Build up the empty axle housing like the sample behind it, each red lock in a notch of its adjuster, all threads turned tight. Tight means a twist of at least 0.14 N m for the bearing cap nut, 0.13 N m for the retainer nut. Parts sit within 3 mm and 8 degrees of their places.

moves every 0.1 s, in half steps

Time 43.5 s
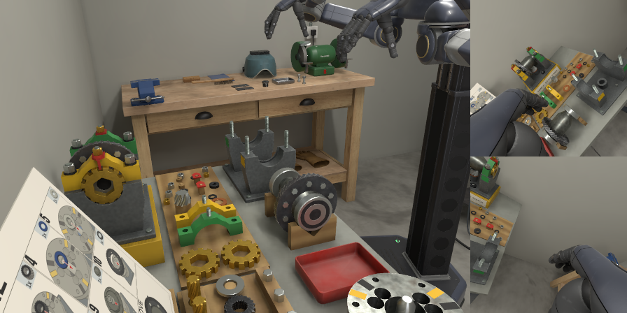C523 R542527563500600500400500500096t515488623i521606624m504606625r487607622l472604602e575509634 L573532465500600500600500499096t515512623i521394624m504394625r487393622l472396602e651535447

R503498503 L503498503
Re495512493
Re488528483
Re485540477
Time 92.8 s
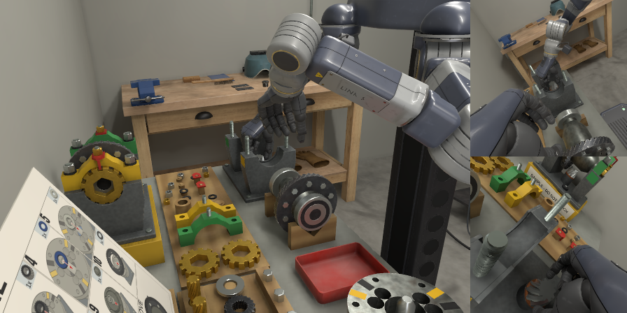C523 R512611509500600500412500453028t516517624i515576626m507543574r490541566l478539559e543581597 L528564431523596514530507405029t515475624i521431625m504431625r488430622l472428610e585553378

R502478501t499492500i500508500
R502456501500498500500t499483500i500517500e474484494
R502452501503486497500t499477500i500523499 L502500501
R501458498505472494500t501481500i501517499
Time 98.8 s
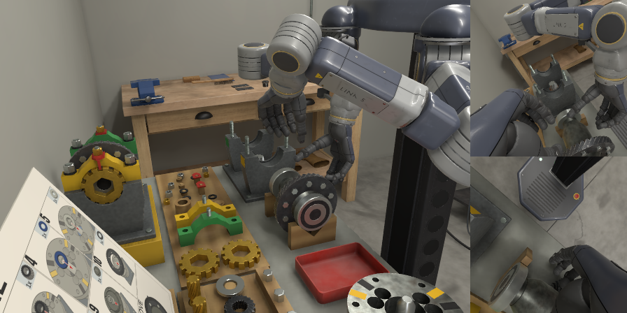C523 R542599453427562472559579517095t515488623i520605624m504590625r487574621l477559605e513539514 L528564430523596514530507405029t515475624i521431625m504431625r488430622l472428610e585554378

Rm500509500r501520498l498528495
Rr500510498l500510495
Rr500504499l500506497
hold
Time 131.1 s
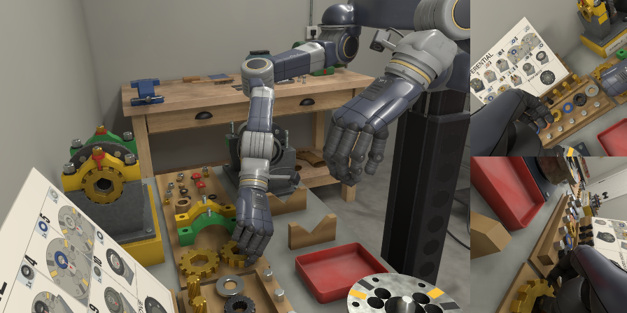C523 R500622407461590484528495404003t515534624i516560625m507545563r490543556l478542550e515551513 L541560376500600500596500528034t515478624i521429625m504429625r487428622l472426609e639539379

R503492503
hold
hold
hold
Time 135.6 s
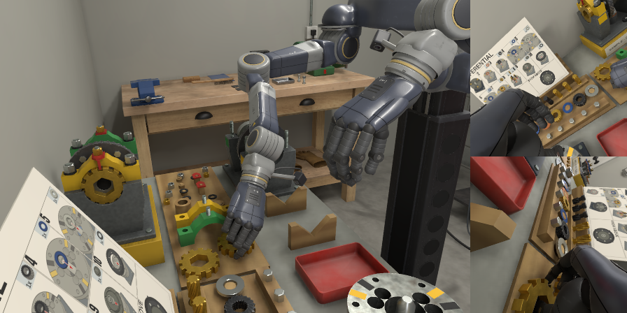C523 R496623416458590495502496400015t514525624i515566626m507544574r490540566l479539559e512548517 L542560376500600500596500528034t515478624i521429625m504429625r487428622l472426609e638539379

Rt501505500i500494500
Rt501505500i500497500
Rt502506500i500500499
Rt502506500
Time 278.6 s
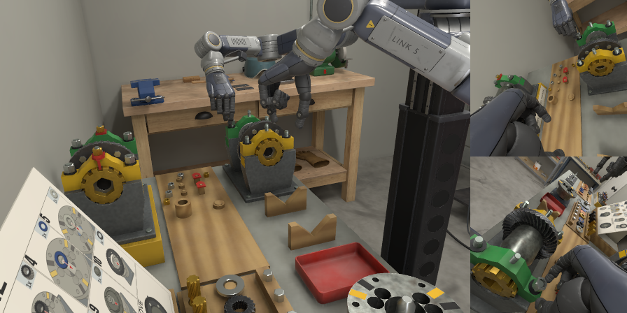C523 R491583523500600500532500405013t515528625i515569626m506543574r490540566l479539560e529542602 L522555425500600500572500431027t515483624i515424625m506457574r490460566l478461560e600540375

R535500483e506502505
R555498512i500499500e529508524
R539498535e532504527
R506498539e520500517
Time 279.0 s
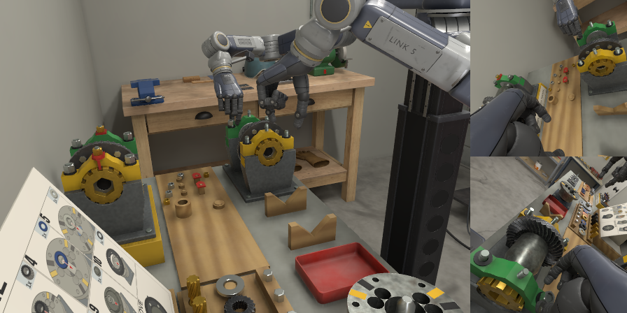C523 R497583522500600500532500405014t513525625i515565625m506543574r490540566l479539560e533542606 L522555425500600500572500431027t515483624i515424625m506457574r490460566l478461560e600540375

R466498519e491494495
R448500491
R464502468
R498502462i499493499
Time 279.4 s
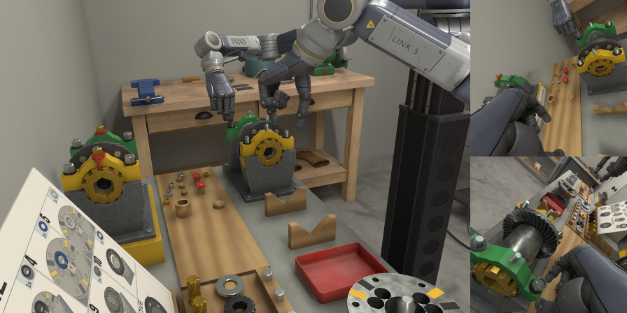C523 R490583522500600500532500405012t515528625i515567626m506543574r490540566l479539560e529542602 L522555425500600500572500431027t515483624i515424625m506457574r490460566l478461560e600540375

R535498483
R555496512i500499500e528500526
R539498535
R504498539
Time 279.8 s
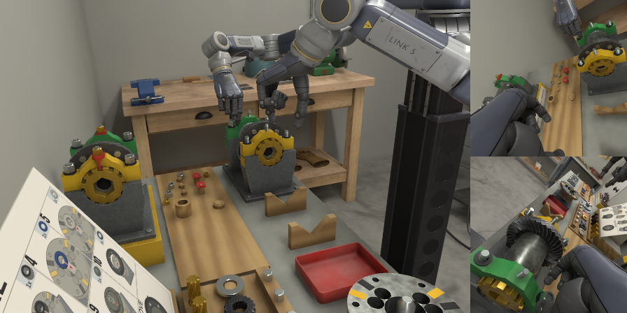C523 R497583523500600500531500405012t514527625i515565626m506543574r490540566l479539560e533542606 L522555425500600500572500431027t515483624i515424625m506457574r490460566l478461560e600540375

R468500517
R451502490
R464502468
R495502462e478492482
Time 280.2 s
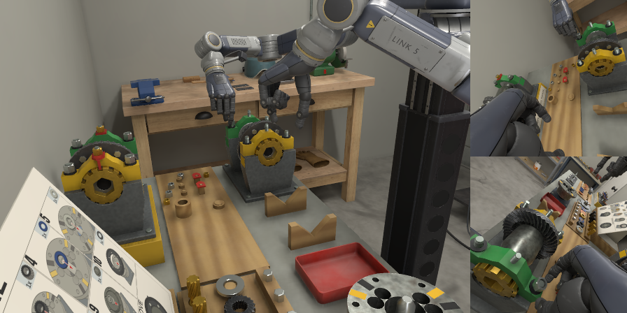C523 R491584522500600500532500405012t515528625i515567626m506543574r490540566l479539560e529542602 L522555425500600500572500431027t515483624i515424625m506457574r490460566l478461560e600540375

R534498484e505494507
R554496513
R537498533t502501500
R505498538t504505499
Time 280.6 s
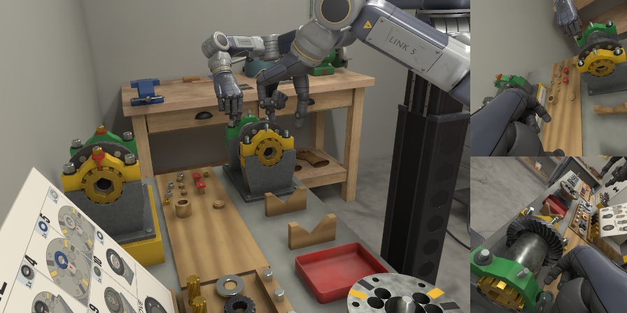C523 R497584523500600500532500405013t514527625i515565626m506543574r490540566l479539560e533542606 L522555425500600500572500431027t515483624i515424625m506457574r490460566l478461560e600540375

R468500517t501502500
R451500490e468490476
R464500468
R497502463
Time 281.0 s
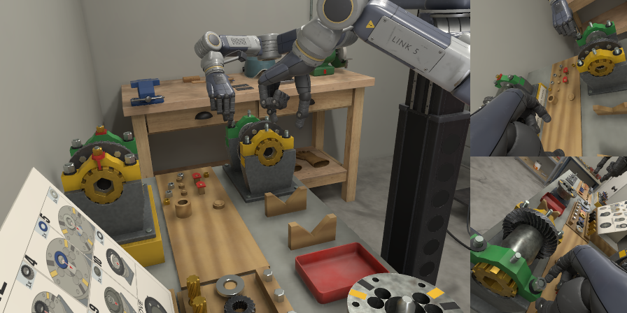C523 R490584522500600500532500405011t515529625i515567626m506543574r490540566l479539560e529541602 L522555425500600500572500431027t515483624i515424625m506457574r490460566l478461560e599540375

R534500484
R555498512
R539498535e532502527
R506498539t505505499e518498515
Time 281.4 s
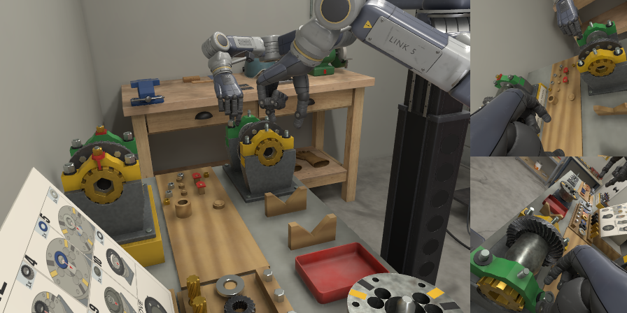C523 R497584523500600500531500405013t514527625i515565626m506543574r490540566l479539560e533543606 L522555425500600500572500431027t515483624i515424625m506457574r490460566l478461560e600540375

R468498517e489492494
R449500489t500500499
R464500468t499499500i499499499
R497502463i499494498
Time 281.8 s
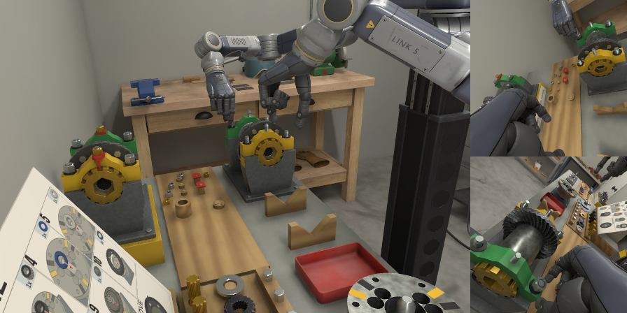C523 R490584522500600500532500405012t515528624i515567626m506543574r490540566l479539560e529542602 L522555425500600500572500431027t515483624i515424625m506457574r490460566l478461560e600540375

R534500484
R555498512i500500501e528500526
R537496533t503501500i500500501
R504498539t505505499
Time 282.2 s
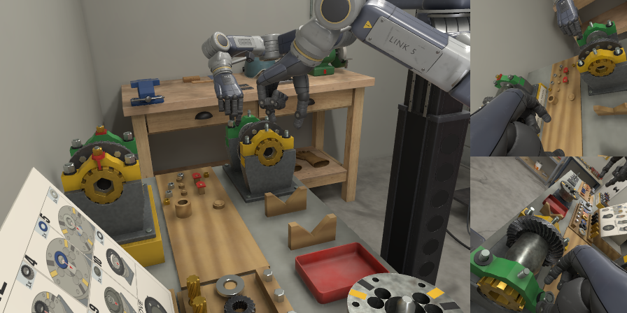C523 R497584523500600500532500405013t514526625i515566626m506543574r490540566l479539560e533542606 L522555425500600500572500431027t515483624i515424625m506457574r490460566l478461560e600540375

R466500519t502503500
R451500490t500501500
R464500468i499498499
R497502463i500493498e478494482
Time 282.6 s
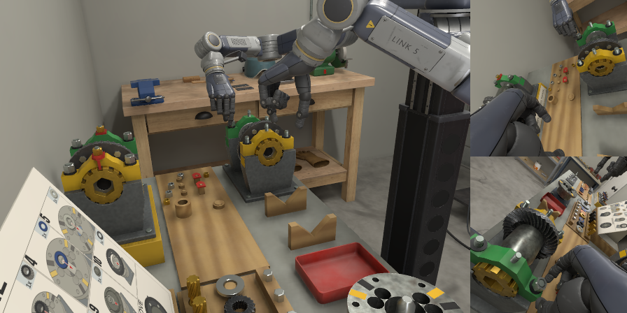C523 R491584523500600500532500405013t515529624i515569626m506543574r490540566l479539560e529542602 L522555425500600500572500431027t515483624i515424625m506457574r490460566l478461560e600540375

R535500483e505494507
R555498509i500499500
R541498523i500501500
R513498521t506505499
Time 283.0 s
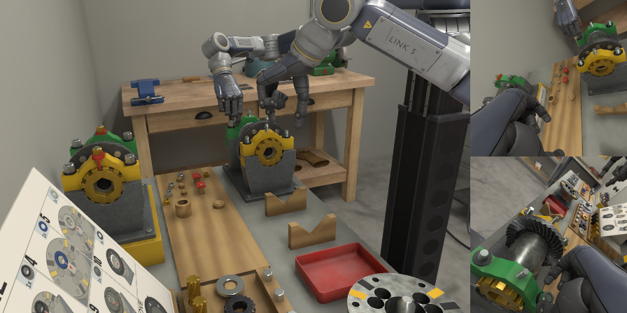C523 R497584522500600500531500405013t514526625i515565625m506543574r490540566l479539560e533542605 L522555425500600500572500431027t515483624i515424625m506457574r490460566l478461560e600540375

R487498510t502503500
R475500495t500501500
R482500493
R494500498
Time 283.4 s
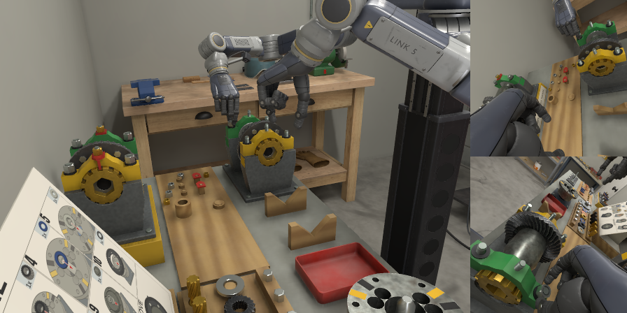C523 R494584522500600500531500405011t515529624i516565625m506543574r490540566l479539560e531542604 L522555425500600500572500431027t515483624i515424625m506457574r490460566l478461560e600540375

Rt500499500
hold
hold
hold
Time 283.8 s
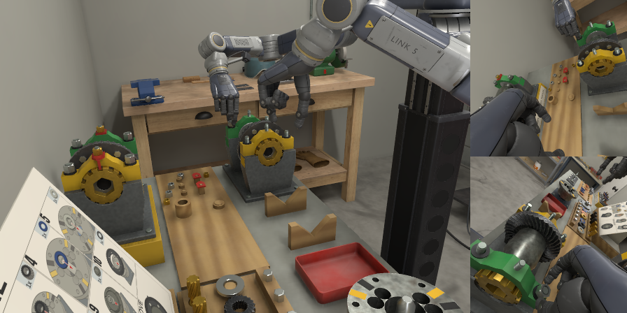C523 R494584522500600500531500405011t515528624i516565625m506543574r490540566l479539560e531542604 L522555425500600500572500431027t515483624i515424625m506457574r490460566l478461560e600540375

hold
R502500501
hold
hold
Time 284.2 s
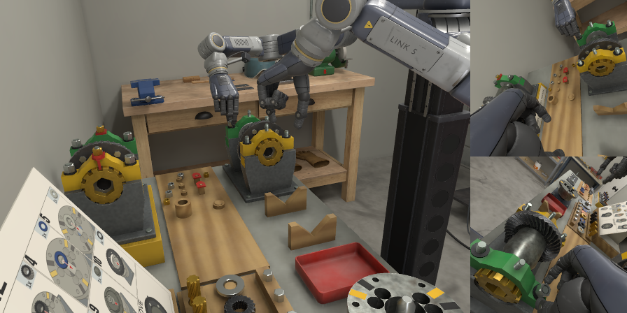C523 R494584522500600500531500405011t515528624i516565625m506543574r490540566l479539560e531542604 L522555425500600500572500431027t515483624i515424625m506457574r490460566l478461560e600540375

R513500516
R517500527
R489500514
R461500491i500496500e469488477
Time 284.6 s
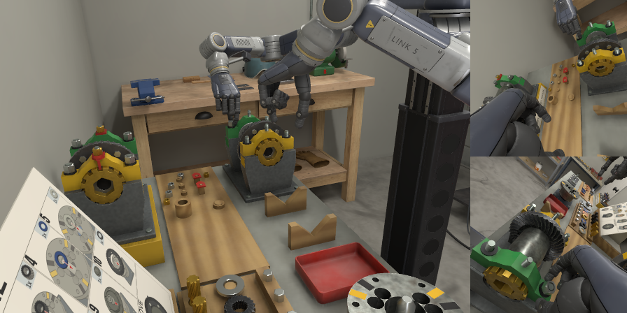C523 R495584525500600500532500405014t515528624i516570626m506543574r490540566l479539560e533543605 L522555425500600500572500431027t515483624i515424625m506457574r490460566l478461560e600540375

R467500470
R497500463i500492499
R534500481
R552498509i499500500
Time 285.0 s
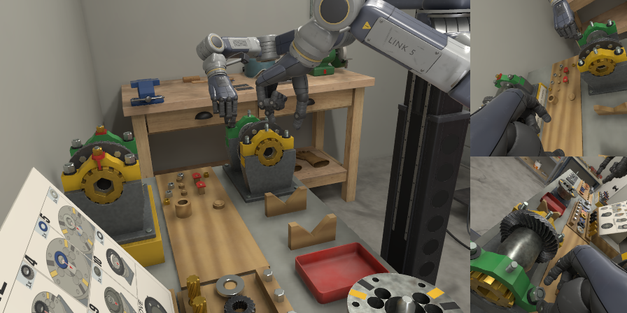C523 R494585520500600500531501405014t511525625i515564625m506543574r490540566l479539560e530542602 L521555425500600500572500431027t515483624i515424625m506457574r490460566l478461560e599540375

R537496533i500501500e531504526
R505498541t505505500i500501500e518498515
R466500519t502503500e489492494
R449500489t500501500
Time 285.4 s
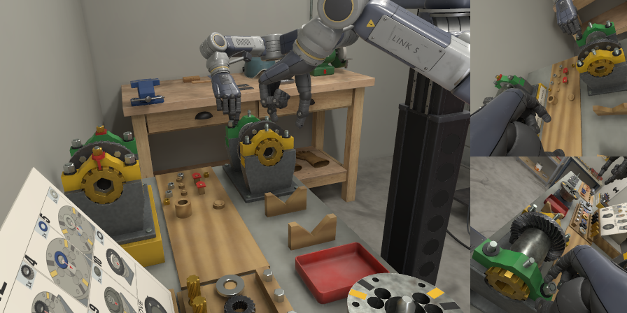C523 R494584525501600500532500405013t516529625i516570626m506543574r490540566l479539560e533542606 L523555425500600500572500431027t515483624i515424625m506457574r490460566l478461560e600540375

R463500467
R495502462i499493499
R535500483
R555498512i500499500e530502527
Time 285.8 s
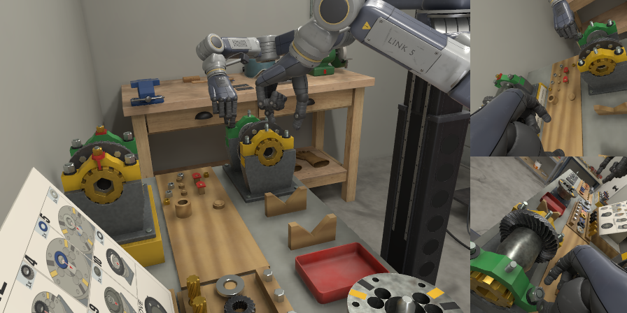C523 R494585520500600500531500405014t510525625i515565625m506543574r490540566l479539560e529542602 L521555425500600500572500431027t515483624i515424625m506457574r490460566l478461560e599540375

R539496535
R505496541t505505499i500501500
R468498517
R449502489
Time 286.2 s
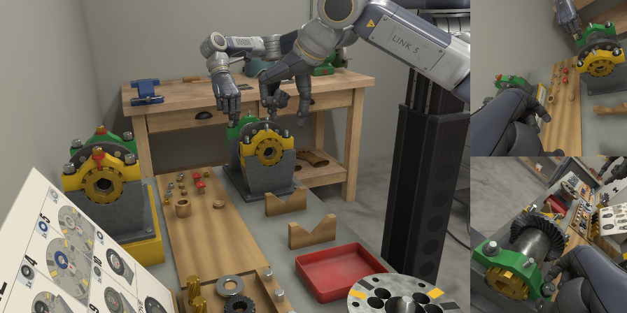C523 R494584525500600500532499405013t515529624i516570626m506543574r490540566l479539560e533543605 L523554425500600500572500431027t515483624i515424625m506457574r490460566l478461560e600540375

R464502468e466492472
R497502463i500493499e478492482
R535500483i500497499e506502505
R555498512i500499500e529508524
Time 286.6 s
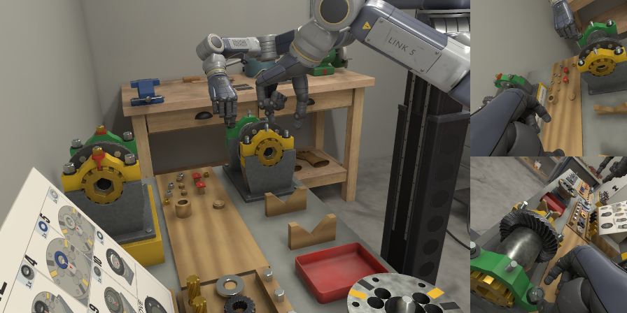C523 R494585520499600500531501405013t511526624i515565625m506543574r490540566l479539560e529542602 L521555425500600500572500431027t515483624i515424625m506457574r490460566l478461560e600540375

R539496535e532504527
R506496539t505505500e520500517
R468498517e489494494
R449502489t500500501
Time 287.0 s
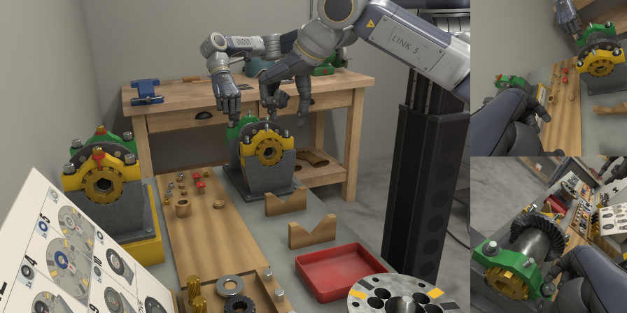C523 R494584525501600500532500405012t516529624i516569626m506543574r490540566l479539560e533542606 L523555425500600500572500431027t515483624i515424625m506457574r490460566l478461560e600540375

R464502468
R494500464t499500500
R534498484
R556498510e528504523
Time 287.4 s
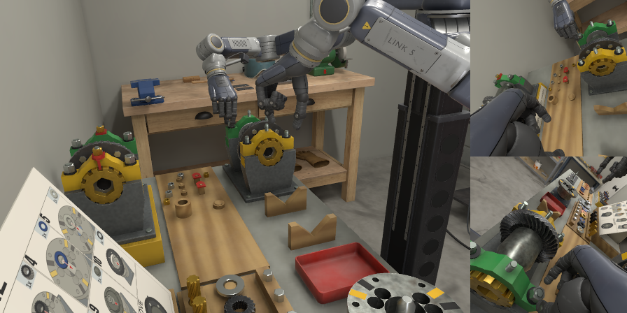C523 R494585520500600500531501405014t512525625i515566626m506543574r490540566l479539560e529542602 L521555425500600500572500431027t515483624i515424625m506457574r490460566l478461560e599540375

R542498522e526502522
R513498521t505506499e512500510
R485500508t502502500e494500495
R473500495500492500500e477498481
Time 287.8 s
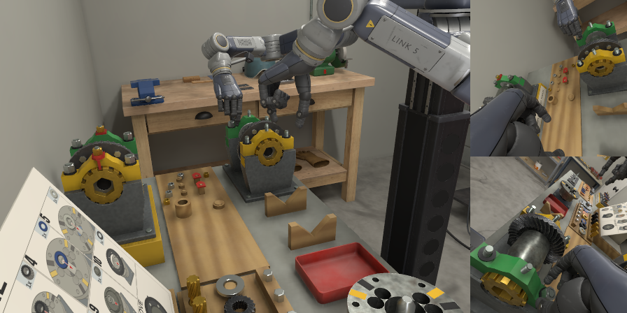C523 R495585523500600500532500405011t515529625i515565626m506543574r490540566l479539560e533542605 L522555425500600500572500431027t515483624i515424625m506457574r490460566l478461560e600540375

R482500493500456500500e455494460
R496498499500428500500e444486448
R503498500500446500500
R504498501500480500500
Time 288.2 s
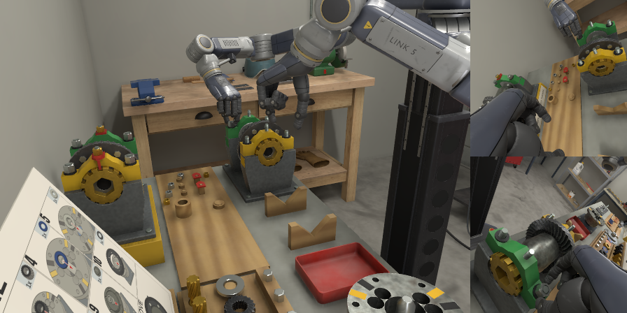C523 R493585522500600500565500424011t515529625i515565626m506543574r490540566l479539560e524541597 L522555425500600500572500431027t515483624i515424625m506457574r490460566l478461560e600540375

hold
hold
hold
hold
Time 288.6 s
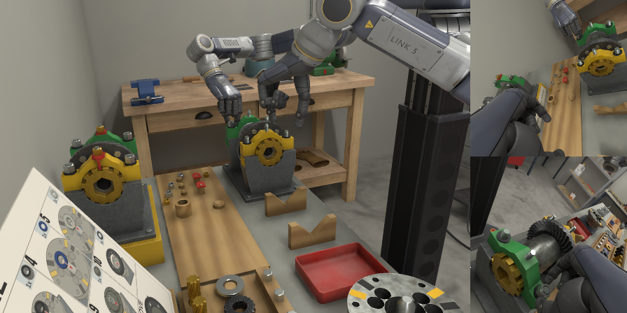C523 R494585522500600500565500424011t515529625i515565626m506543574r490540566l479539560e524540597 L522555425500600500572500431027t515483624i515424625m506457574r490460566l478461560e600540375

R500500500500498500500t500506500i500494500
hold
Rt500506500i500499500
Rt500506498i501492498
Rt501518493i503480493m500500498r500500498l500500498
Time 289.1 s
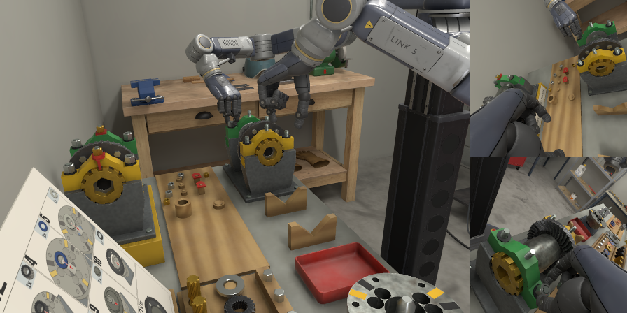C523 R494585522500600500565500424005t515533625i515563626m506543574r490540566l479539560e524540597 L522555425500600500572500431027t515483624i515424625m506457574r490460566l478461560e600540375

R503500500500502500500t503529487i505469486m500500497r500500497
Rt504531486i507467484m500500497r500500497l501500497
R502498501500504500500t504531486m500500497r500500497
R502498501500514500500m500500497r500500497l501501497
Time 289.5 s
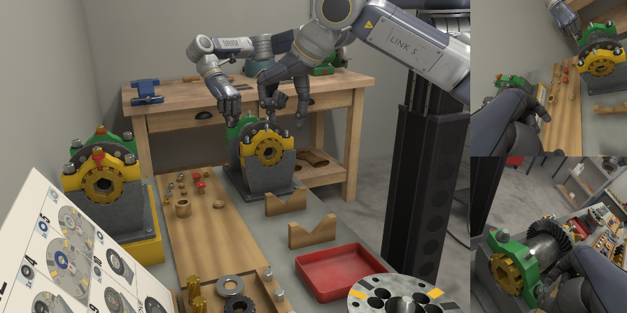C523 R494585522500600500563500422003t515534624i515561626m506544570r490540562l479539556e524541597 L522555425500600500572500431027t515483624i515424625m506457574r490460566l478461560e600540375

R502498501500526500500m500500497r500500497
R502498501500532500500m500500497r500500497l500500498
R502498501499536502500m500500497r500501497l500500498e524498525
R500498500500536503500
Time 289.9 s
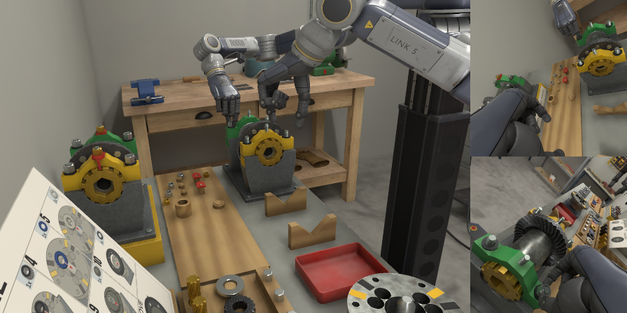C523 R494585522500600500542500409003t512534624i515561626m506544566r490541558l479540553e528542601 L522555425500600500572500431027t515483624i515424625m506457574r490460566l478461560e600540375

R500498500502534501500t508532485m500500497r500501498l500501498
R500498500500526500500
R500498500499516502500
R500498500499512502500m500501498r499501499l500501499
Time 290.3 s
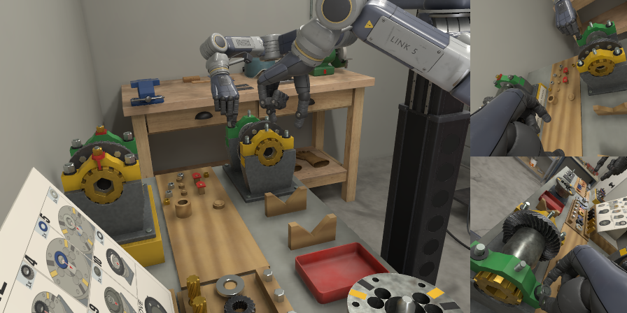C523 R494585522500600500528500404003t511534624i515561626m506544564r490541557l479541552e532542605 L522555425500600500572500431027t515483624i515424625m506457574r490460566l478461560e600540375

R499498502500512500500
R497498500500512500500
R497498500500512500500t511532485r500501499
R499498502499512502500
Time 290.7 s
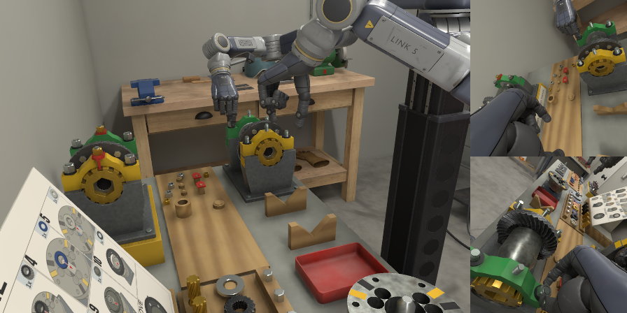C523 R494585522501600500520500402004t511534624i515561626m506545562r490542556l478542551e534543606 L522555425500600500572500431027t515483624i515424625m506457574r490460566l478461560e600540375

R499498502500510503500
R497498500502510501500
R497498500500512500500
R499498502500512500500t512532485i506469485
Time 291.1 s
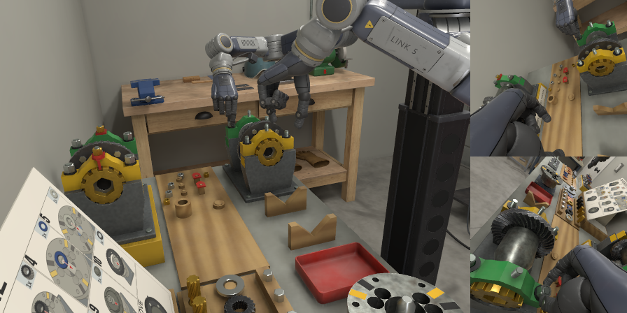C523 R494585522500600500512500401004t511534624i515561625m506545562r490543556l478542551e535543607 L522555425500600500572500431027t515483624i515424625m506457574r490460566l478461560e599540375

R499498502499512502500
R499498502500512503500e506490508
R500498500502512501500
R499498502500512500500t514532485
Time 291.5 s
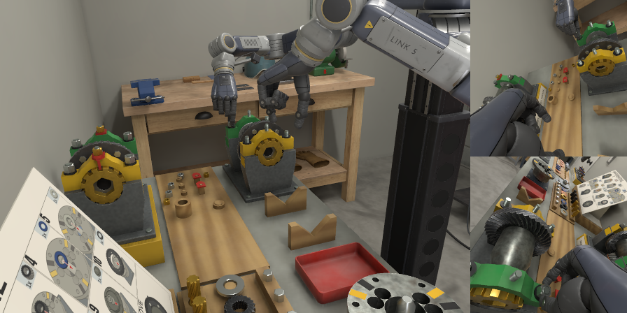C523 R494585522500600500503500400004t511534624i517561626m506545562r490543556l478542551e537542608 L522555425500600500572500431027t515483624i515424625m506457574r490460566l478461560e599540375

R499498502500512500500
R499498502500512500500
R499498502500510500500
R499498502502508501500
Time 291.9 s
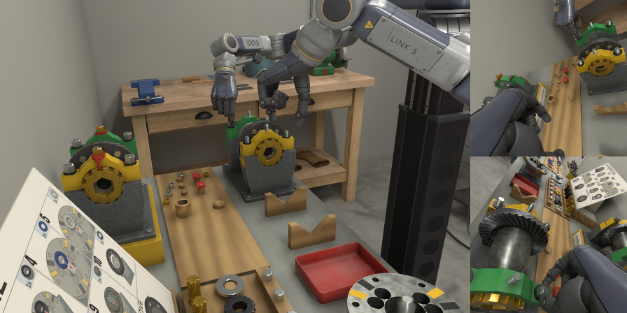C523 R494585522501600500496500400004t511534624i517561626m506545562r490543556l478542551e538542609 L522555425500600500572500431027t515483624i515424625m506457574r490460566l478461560e599540375

Rt515533484
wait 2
Rt509517494i502483494
Rt499500500i500499500
Rt500499500i500501500
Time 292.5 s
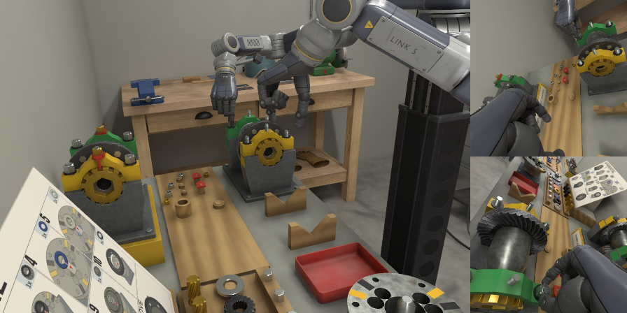C523 R494585522500600500495500400005t511533624i518562626m506545562r490543556l478542551e538541609 L522555425500600500572500431027t515483624i515424625m506457574r490460566l478461560e599540375

Rt500498500i499503500
Rt500497499i499503499
Rt501494500i499504499m500499503r500499502l500499501
Rt502496500i498503499m500499507r500497503l501497503
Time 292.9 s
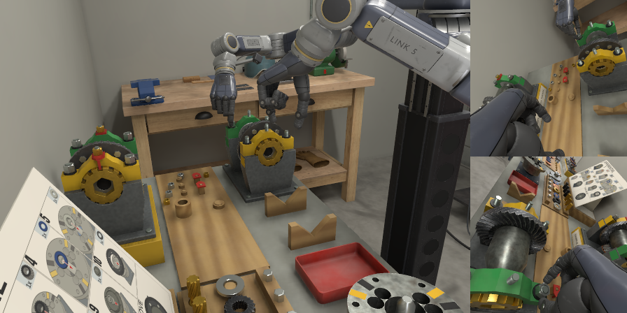C523 R493585522500600500494500400010t511530624i517566626m506545563r490543556l478542551e538541609 L522555425500600500572500431027t515483624i515424625m506457574r490460566l478461560e599540375

Rt503498501m500498507r500498506l501498505
Rt503500500i499499500m500500506r500499504
Rm500500502l500500502
Rm500500502r500500502l500500502
